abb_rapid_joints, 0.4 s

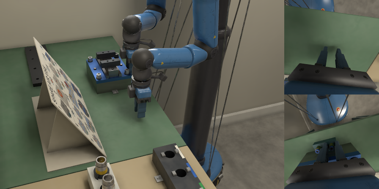R joints -53 -9 116 0 -108 54, 256 22 897, 0 0 -100, 0 100 0, 25. L joints 22 -20 125 0 -106 -21, 294 299 897, 0 0 -100, -1 100 0, 29. Torso joints 759. Base. Camera 611 1295 1711, -25 -78 -58, -96 28 4
T_ROB_R: MoveAbsJ [-53.5,-8.7,116.5,0.0,-107.5,53.7], vmax, fine, tool0;
T_ROB_R: g_MoveTo 24.7;
T_ROB_L: MoveAbsJ [21.6,-19.6,125.4,0.2,-105.6,-21.2], vmax, fine, tool0;
T_ROB_L: g_MoveTo 28.6;
Set_torso [759.2];
Set_base [0.0,0.0,0.0];

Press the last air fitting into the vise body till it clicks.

T_ROB_R: MoveAbsJ [-53.4,-8.4,118.0,0.0,-109.4,53.7], vmax, fine, tool0;
